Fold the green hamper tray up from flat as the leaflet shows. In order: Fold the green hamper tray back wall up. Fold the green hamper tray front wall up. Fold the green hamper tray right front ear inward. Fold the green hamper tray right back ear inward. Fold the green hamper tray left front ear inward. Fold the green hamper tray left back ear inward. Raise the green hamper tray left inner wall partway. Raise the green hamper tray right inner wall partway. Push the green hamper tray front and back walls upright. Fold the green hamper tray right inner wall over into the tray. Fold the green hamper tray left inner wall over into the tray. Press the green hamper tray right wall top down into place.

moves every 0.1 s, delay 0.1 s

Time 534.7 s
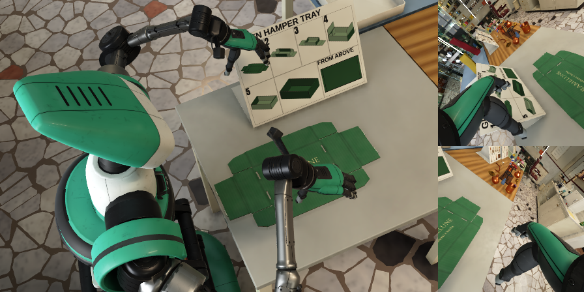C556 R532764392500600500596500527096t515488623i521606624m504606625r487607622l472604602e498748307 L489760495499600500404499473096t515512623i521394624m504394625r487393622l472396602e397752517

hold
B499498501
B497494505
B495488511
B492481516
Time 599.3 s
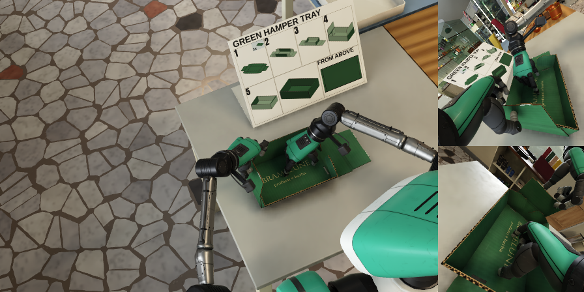C556 R525828446501600501407501464054t515501625i515594626m506544572r490541565l479539559e614777412 L492801438517597519437525427026t517482606i517425607m506457574r490460566l478461560e460786335

hold
L498500501
L488493498498500502500
L479485494496500503500
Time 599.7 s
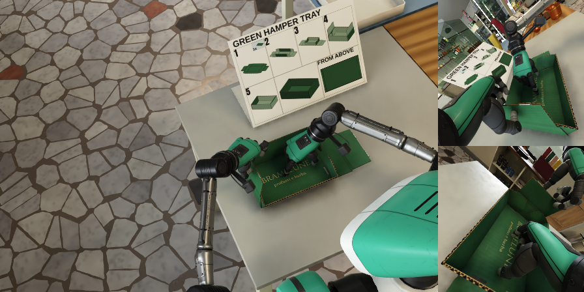C556 R525828446501600501407501464054t515501625i515594626m506544572r490541565l479539559e614777412 L491800437516597518436524427026t517482606i517425607m506457574r490460566l478461560e460785334

L480477494496502504500
R502509501 L491474497496504504500t498503501i499497500
R502492501500502499500 L516480504494507506500t496509509i498491508
R503471502499504500500t500503500i500496500 L539490509492511508500t498505507i499497502
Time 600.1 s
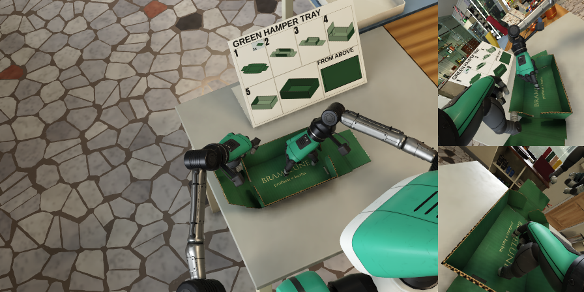C556 R525827446501600500407501464055t515500624i515595626m506544572r490541565l479539559e615777412 L488791435510599511431515429031t516485609i515421610m506457574r490460566l478461560e458779339

R506452504499508503500t501514500i501486500m500500499r500500499l500500499 L545501509493513508500t499505506i499495506
R513450505499511504500t501524499i501476499m500500497r500500497l500500497e524486505 L537511505495514507500i500497504
R521461507499512504500t500499499i500502499m500500502r500499501l500500501 L524528502496516506500t500506507i500491512
R529473512499511504500t500493496i499505492 L513541502498518504500t501504506i501497506
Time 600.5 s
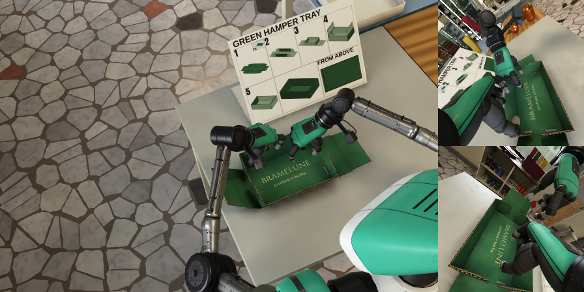C556 R528810448497600500403497476029t515517624i516576626m506544571r490541563l478539557e621773414 L502794438502600502419503442039t515490615i515415616m506457574r490460566l478461560e463777350

R538487517499510504500t499492493r500500503 L507548502498518503500t501504506i501497506
R544496520499510503500t500502489i500498489m500500501 L506549501499515503500t500508505i500493503
R547500521499509503500t500506488i500497492 L504550500499509502500t501506503
R547501520500509503500i500496492 L502550499t502505501e506511496
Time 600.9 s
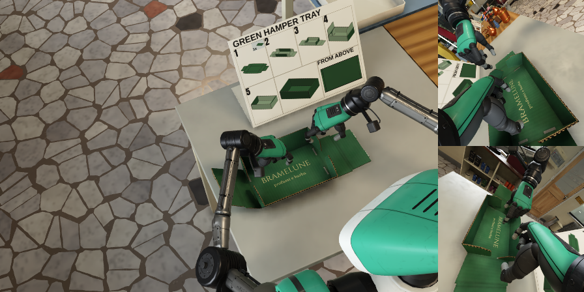C556 R544805456492600499401492491038t515510615i515582615m506544574r490540566l478539559e635772412 L505814439498600499407498463053t515499624i515406625m506457574r490460566l478461560e469780354

R545506518500507502500t501506494i501496494 L500539499t500502500
R542514517500505501500i501496496 L499526499501500500500
R537524515500503501500t500502500i500498500e517500490 L499515500
R532535513t500508498i501492498m500500498r500500498l501500498
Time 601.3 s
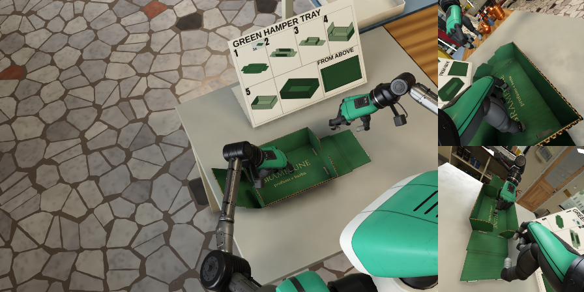C556 R562808464488599501401488500028t516517607i516577608m506544574r490540566l478539559e647772407 L506825439500600500407500464057t515502624i515404625m506457574r490460566l478461560e471783353

R523543511t500501499i500498500m500499500r499500500l501500500
R513545508t501505498i501495498m500500499r500500499l501500500
R505529504t500497500i500503501m500500501r500500501l500500501 Lt499500500
R501511502t500498500
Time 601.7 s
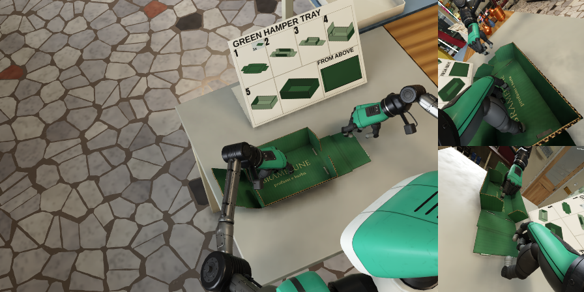C556 R571825467488599500401488501022t517521606i517572607m506544573r490540565l479539559e649776404 L506826439501600501407501464057t516503624i515404625m506457574r490460566l478461560e471783352

hold
Lt498499500
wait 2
R499501503
R499501504
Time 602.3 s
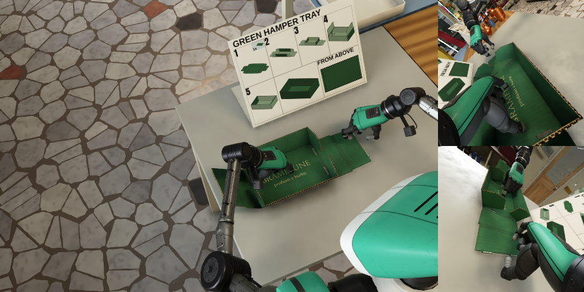C556 R571825468488599500401488501026t516519606i517575608m506544574r490540566l479539559e649776404 L506826439501600501407501464057t516503624i515405625m506457574r490460566l478461560e471783352

hold
Lt497498501i499499501
hold
Li499499500
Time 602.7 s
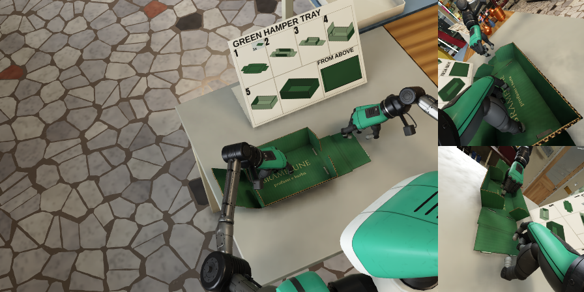C556 R571825468488599500401488501026t516519606i517575608m506544574r490540566l479539559e648776404 L506825439501600501407501464057t515502625i515405626m506457574r490460566l478461560e471783352

R500504502 Lt499496500i500501500
R500507501 L500515500t500487501i500511501m500500497r500500498l501500498
R499511501 Lt501476500i501522501r500500497
R497516500 Lt501474500i501525500m500500497r500500497l501500497
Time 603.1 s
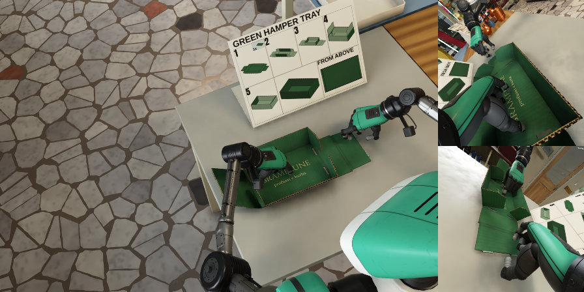C556 R571827468488599500401488501026t516519606i517575608m506544574r490540566l479539559e648776404 L506825439501600501407501464055t515501625i515405626m506457573r490460565l479461559e471783352

R494518500 Lt501478500i501522501m500500497r500500497
R492512500 Lt501488500i501517500m500500497r500500497l501500498
R492505499 Lt501498500i501509500m500500497r500500497l500500498
R492502499 Lt500503500i500505500m500500497r500500497l500500498
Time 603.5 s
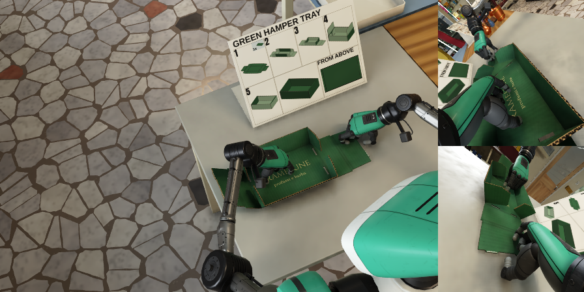C556 R569832467488599500401488501026t516519606i517575608m506544574r490540566l479539559e647779403 L507825440500600501406500465041t515489625i515409626m506457569r490460561l479461556e471783353

R493502499 Lt500505500i500503500m500500497l500500498
R494502500 Lt500507500i500501500m500500497r500499498l500499498
R495502500 Lt500509499i500500501m500499499l500499499
Lt501510499i500499500m500499501r499499501l500499501
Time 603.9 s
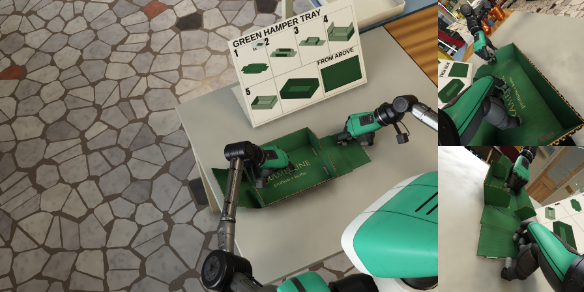C556 R567832466488599501401488501027t516518607i517575608m506544574r490540566l479539559e646779404 L507825439500600501407500464044t514491625i515408626m506456565r490459558l479460553e471783353

Li500499500m500500503r499500502l500500502
R497503501499501500500 Lt500507499i500497499m500500506r500501505l500501504
Lt500507500m500500506
Lt500508500i500496500m500500506
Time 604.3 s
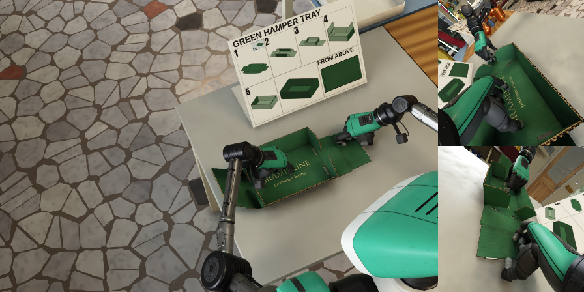C556 R567832466488599500401488501027t515517607i517575608m506544574r490540566l479539559e646779404 L506825439500600501407501464051t515497624i515407625m506456570r490460562l478460556e471783352

R497502501 Lt500507500r500500502l500500502
R497501501t502502500 Lt501503499i500497500r500500502
R497500501t502502499 Lr500500502
R497498501t502503499 Ll501500501
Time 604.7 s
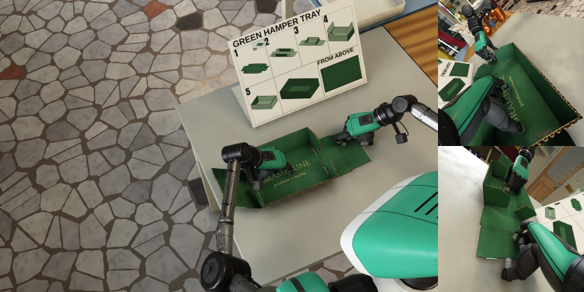C556 R567832466489599500401489501027t515517607i517575608m506544574r490540566l479539559e646779404 L506826439501600501407502464060t515505624i515405626m506456574r490460565l478461558e471783352

R499497502 Lt501500500r500500501
R504498503 Lt501499500
R508503505
R507509504500500500500 Lt500498500
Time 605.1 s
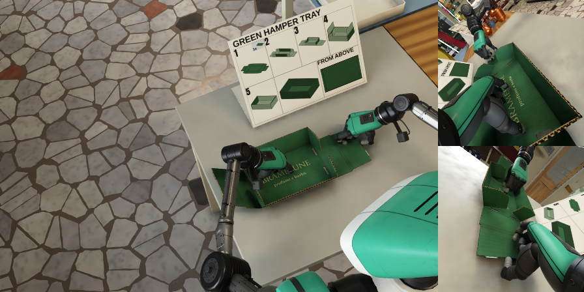C556 R568831467488599500401488501025t517520606i517575608m506544574r490540566l479539559e647778404 L505826439501600501407502464060t515505624i515404625m506456574r490460566l479461559e471783352

R501511502t500499500 Lt500498501
R495508500t499499500
R492507499t499499501 Lt501497501
R491506499
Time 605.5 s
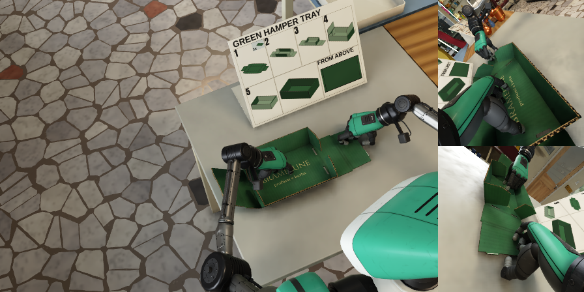C556 R568832466488599501401488501025t516519606i517575608m506544574r490540566l479539559e646779403 L506826439501600501407501464059t514504624i515404625m506456574r490460566l479461559e471783352

R494505500t500499501 Lt501496501
R496503500
R497501500
R498498501t502500500 Lt501495500
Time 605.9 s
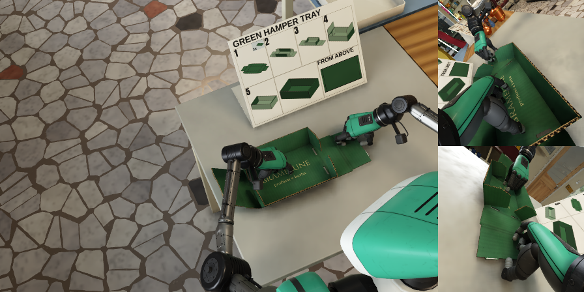C556 R567832466489599501401489501027t515518607i517575608m506544574r490540566l479539559e646779404 L506826439501600501407501464059t515504624i515404625m506456574r490460566l479461559e471783352

R498495501
R498491501
R497488500e503493503 Lt501495501i499499499
R496485500t502501500 Lt501495501
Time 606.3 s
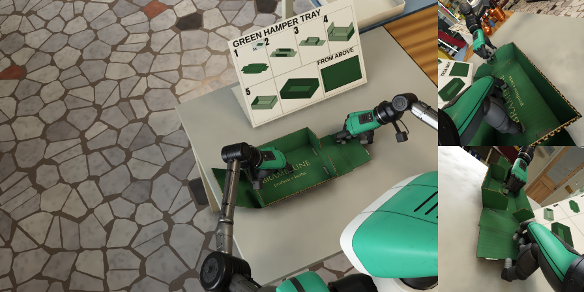C556 R566828466488599501401488501027t515517607i517575608m506544574r490540566l479539559e647778404 L505826439501600501407501464059t515504624i515403625m506456574r490460566l479461559e471783352

R494482499t503502499
R492480499 Lt501494501
R489480498
R486482497499502502500 Li499500501
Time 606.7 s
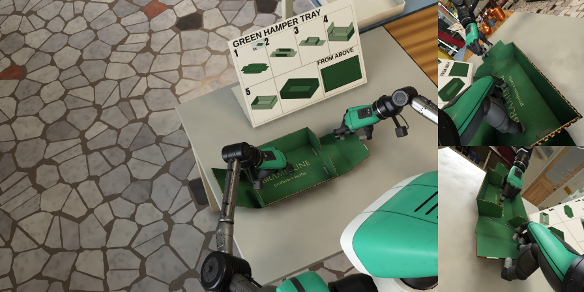C556 R564820465488599501401488501026t516518607i517575608m506544574r490540566l479539559e647775405 L505826439501600501406501465059t515504624i515403624m506456574r490460566l479461559e471783352

R482482495499503504500 Lt501493501
R477480494500503505500
R471477492500503505500 L500515500
R464475490500504505500t502501500
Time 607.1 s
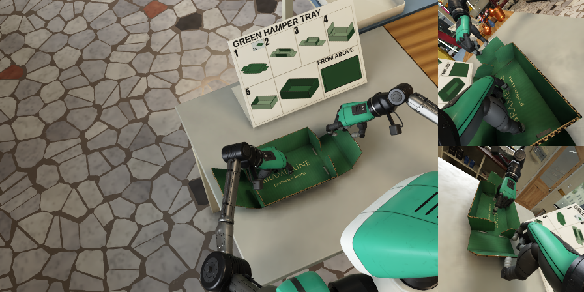C556 R556812462483599501402483505026t517519606i517575608m506544574r490540566l479539559e647775406 L506826439501600501406501465057t515502624i515404626m506456574r490460566l479461559e471783352

R459477488500504505500 Li499500500
R455484487500504505500 Lt500494501
R460492488500503505500e486503506
R476497494t500501500
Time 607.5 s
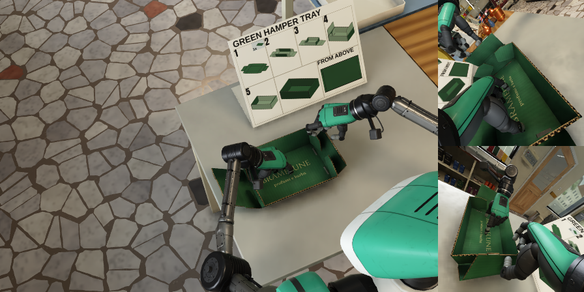C556 R539803456476597502403476510025t518519606i517575608m506544574r490540566l479539559e642775408 L505826439501600501406501465057t515502624i515404625m506456574r490460566l479461559e471783352

Rt499500500
hold
Lt500495501
Li499501500
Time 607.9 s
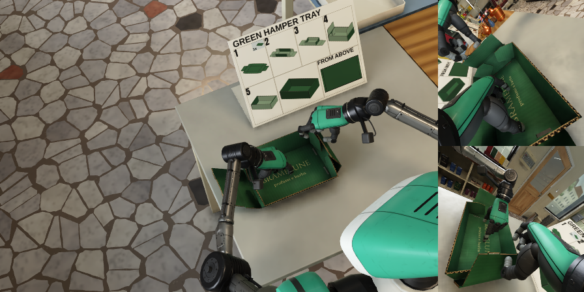C556 R535802455475597503404475511025t517519606i517575608m506544574r490540566l479539559e640776409 L505826439501600501406501465057t515502624i515404625m506456574r490460566l479461559e471783352

Rt500499501
R500504503 Li500501500
hold
hold
hold
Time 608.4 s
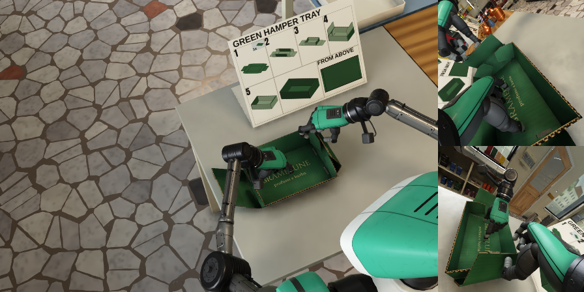C556 R536803455475597503404474511026t517518607i517575608m506544574r490540566l479539559e640776409 L506826439500600501407501464057t515502625i515404625m506456574r490460566l479461559e471783352

R510494507499500497500t499500500
R520485511499500494500
R519477510499498494500
R511475504499496495500t500497500i499503499 L500511500498498503500
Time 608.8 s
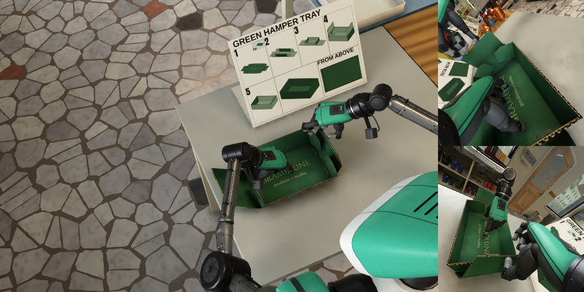C556 R540800457479598503403479511026t516518607i517575608m506544574r490540566l479539559e641773409 L506826439500600501407501464057t515502625i515404625m506456574r490460566l479461559e471783352

R503482492501494496500 L498493500498492502500t500495500
R498492479503492497500t500498500 L496472501499486501500t501497500
R496497471503491497500t499497503i499503504 L494459502500482501500t500502500
R495496469503491497500 L494460501500481501500t500506500i500498500
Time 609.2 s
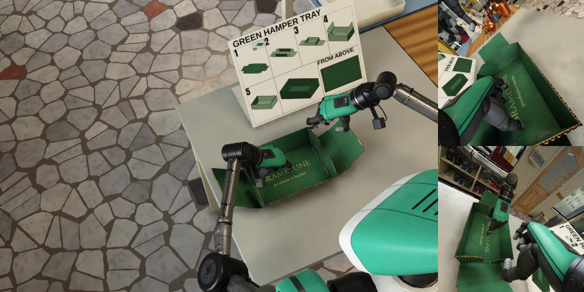C556 R543793454484599503401484503030t516516607i516578607m506544574r490540566l479539559e642770411 L505821440500600499411500455052t515498625i515404625m506456574r490460566l479461559e469783351

R495497469503491498500t499496506i499504507 L493467502499481501500
R495499470504491498500t500497503i500502503 L493472503498480502500t500504499i500497500
R496503472504492497500t500496506i500504506 L493476504498480502500
R496506474504492497500t500497504i500502503 L495480504498481502500t500502500i500498500
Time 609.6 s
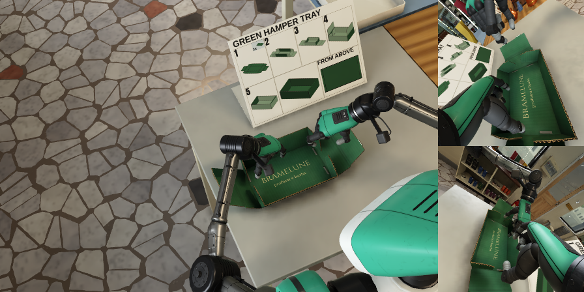C556 R541791439487599508402488487037t515511613i515583614m506544574r490540566l479539559e644770410 L501805440498600497430496429060t515504624i515401625m506456574r490460566l479461559e464779349

R496512475504492497500t500496507i500504506 L497487505497481501500t500502500
R495517477504492497500t500498503i500502503e501502498 L500494506497481501500t500502500i500499500
R495520478505492497500t500497505i500503505 L501498506497481501500
R496521479505492497500t500499503i500501503 L501499506497481501500t500502500i500499500
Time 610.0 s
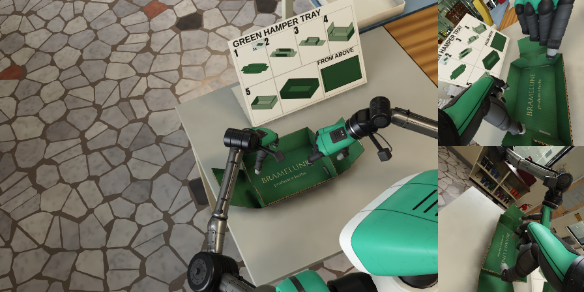C556 R540795430490599512403493477044t515507619i515587620m506544574r490540566l479539559e644771409 L500800442498600493450492414063t515506624i515400625m506456574r490460566l479461559e465778351

R496523479505492496500t499497504i500503504 L501499506497480501500
R496521480505492497500t502498503 L502499506497480501500t500502500i500498500
R497512487503495498500t503497502 L502499506497481501500
L501499506497481501500t500501499i500498499
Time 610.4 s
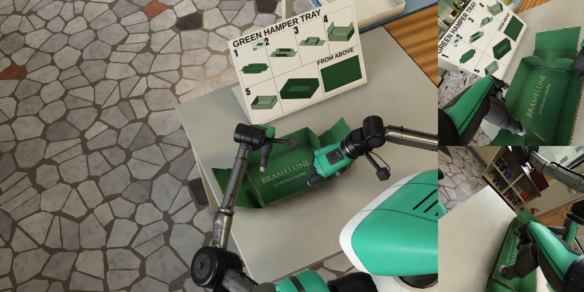C556 R538805421493598519407500464049t515503624i515591625m506544574r490540566l479539559e644774408 L500800445500599487480487403067t515509624i515398625m506456574r490460566l479461559e468777355

R500500500t499500500 L501498506497481500500t500501500
L501499506497481501500
L501499506497481501500t500501500i500498500
L501499506497480501500t501500500i500500501
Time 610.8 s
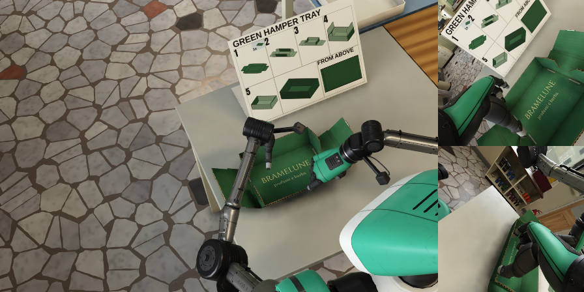C556 R538805421493598519407501464049t515503625i515591625m506544574r490540566l479539559e643774408 L501799447504598482508482402069t515510624i515397624m506456574r490460566l479461559e471776359

L501498506497480501500t500502500i500498500
L501498505497482501500e509492511
L500499503498489501500
hold
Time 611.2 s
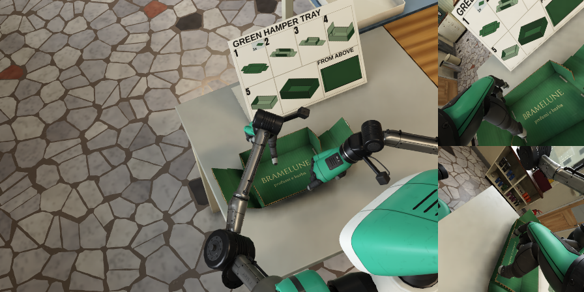C556 R538805421493598519407501464049t515503625i515591625m506544574r490540566l479539559e644773408 L501799449508598479532478408071t515512623i515395624m506456574r490460566l479461559e475774362

hold
hold
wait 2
R500499498 L501499499
R500498497 L501498498
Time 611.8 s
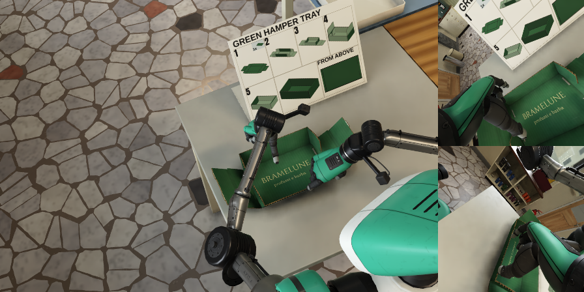C556 R538805421493598519407500464049t515503625i515591625m506544574r490540566l479539559e644773408 L501799450508597479535477409072t515512623i515394623m506456574r490460566l479461559e475773363

hold
hold
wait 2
Lt500501499i501498499m500500501
Lt500508497i502491496m499497510r499499505l500501502
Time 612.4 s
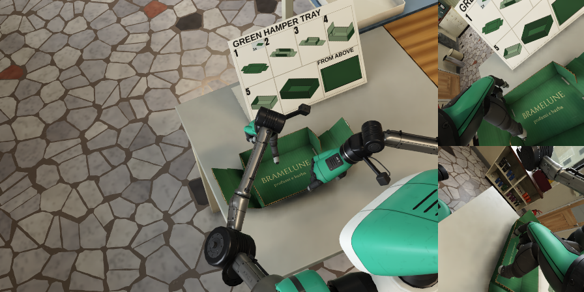C556 R538805420493598519407500464049t515503625i515591625m506544574r490540566l479539559e644773408 L501798449508597479535477409072t515512623i515394623m506456575r490460566l479461559e475773363

Lt499516492i504484491m498471535r498488532l500499519
Lt499519488i505479486m498440538r496452548l496477542
Lt499516488i504487490m499427521r497416531l492434535
Lt498509491i502492492m500441498r500430507l488420505
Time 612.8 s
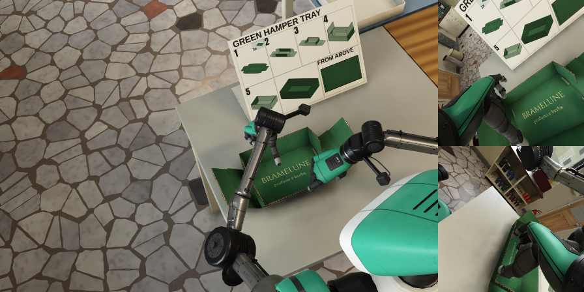C556 R538805420493598519407500464049t515503625i515591625m506544574r490540566l479539559e644773408 L501798449508597479535477409096t514532611i520373611m504400617r486413616l474435604e475773363

Lt501504495l493444485
Lr501484492l500478485
Lm500497498l502492491
R500507499 L500509499
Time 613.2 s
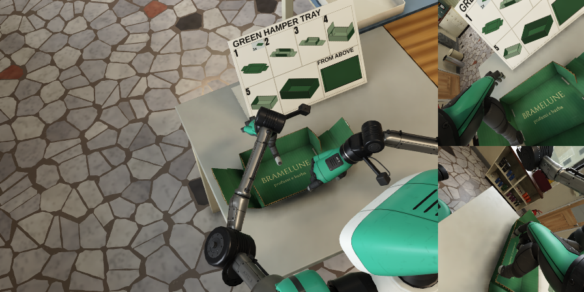C556 R538805420493598519407500464049t515503625i515591625m506544574r490540566l479539559e644773408 L501798449508597479535477409096t515536607i521371607m504370609r488372606l469379588e475773363

R499518498 L501524499
R499527498 L501535498
R499530499 L501537497
R498523504 L502529493
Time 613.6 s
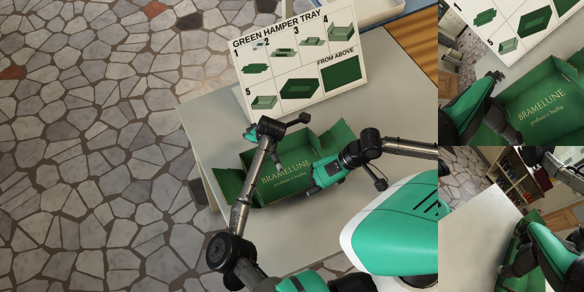C556 R538813419493598519407500464049t515503625i515591625m506544574r490540566l479539559e644776407 L502809449508597479535477409096t515536607i521370607m504369608r488369605l470377585e475777361

R496513512 L505515487
R494505518 L507504483
R492501520 L506500481
R493499518 L506499483
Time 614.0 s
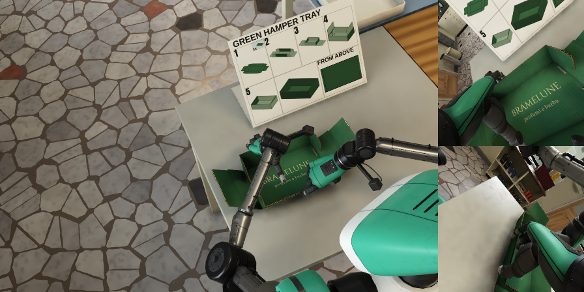C556 R536819425493598519407500463049t516503625i515591625m506544574r490540566l479539559e642778406 L504815443508598479536478409096t515536607i521370606m504369608r488369605l470377585e474782356

R495499515 L505499485499500499500
R497500511 L504499490i500502502
L502499495
Ri499500500 Li501503502
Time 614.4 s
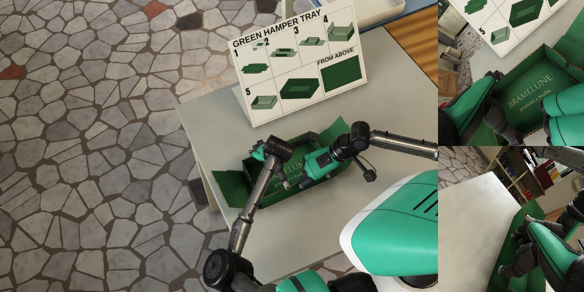C556 R534819430493598519407500463049t515503625i516591625m506544574r490540566l479539559e638778408 L506814438508597479536478409096t515536607i521369606m504369608r488369605l470377585e473784353

Li501503503
Lm500502501
R500500501 L501502500502500501500i501504503
R499500503 L501504500506500502500
L501506499509500503500
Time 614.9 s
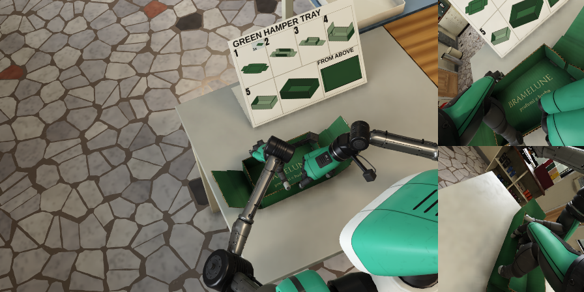C556 R534819430493598519407500463049t515503625i516590626m506544574r490540566l479539559e638778408 L506814438507598481536480409096t515536607i521369607m504369608r488369605l470376585e472784353

Ri498501500 L501507498511501504500
L501507498511501504500i501504503
Ri497502499 L501507499509501503500e493504489
R501500500 L501505500506500502500i501505503
